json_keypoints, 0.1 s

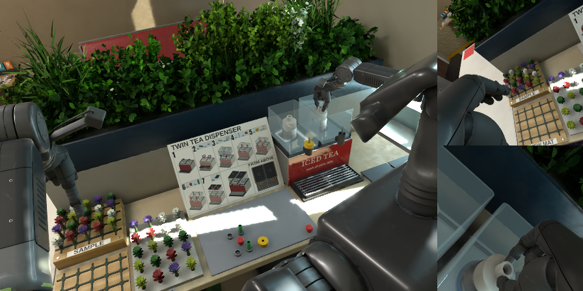R 617 -472 1057, 3 -1 -100, 99 -12 3, 7, tips 15 32 124, 15 62 125, 7 45 63, -10 43 56, -22 42 50. L 378 463 1313, 0 0 -100, -100 0 0, 96, tips 15 12 123, 21 -106 124, 4 -106 125, -13 -107 122, -28 -104 102. Base. Camera -143 393 1670, 74 -36 -56, -51 -85 -13
{"right": {"points": [612.8, -470.9, 1177.0, 603.2, -470.6, 1056.6, 629.9, -473.7, 1057.5], "thumb": [15.1, 31.8, 123.7], "index": [15.3, 62.2, 125.3], "middle": [6.9, 45.1, 62.6], "ring": [-10.0, 43.1, 56.1], "little": [-21.9, 42.0, 50.4]}, "left": {"points": [378.5, 463.0, 1433.3, 320.4, 462.8, 1313.4, 436.4, 462.8, 1313.2], "thumb": [15.0, 12.0, 123.1], "index": [21.1, -105.6, 124.2], "middle": [4.0, -106.2, 125.3], "ring": [-12.6, -106.9, 121.5], "little": [-28.1, -104.4, 102.2]}, "base": [0.0, 0.0, 0.000]}

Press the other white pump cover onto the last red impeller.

{"right": {"points": [613.1, -471.6, 1178.9, 606.7, -471.7, 1058.7, 626.5, -474.0, 1059.3], "thumb": [15.1, 36.8, 122.7], "index": [16.3, 57.3, 124.3], "middle": [6.9, 45.2, 62.6], "ring": [-10.1, 43.3, 56.0], "little": [-21.6, 42.0, 50.3]}, "left": {"points": [378.3, 463.0, 1433.2, 320.3, 462.8, 1313.2, 436.3, 462.8, 1313.3]}, "base": [-0.1, 0.0, 0.000]}
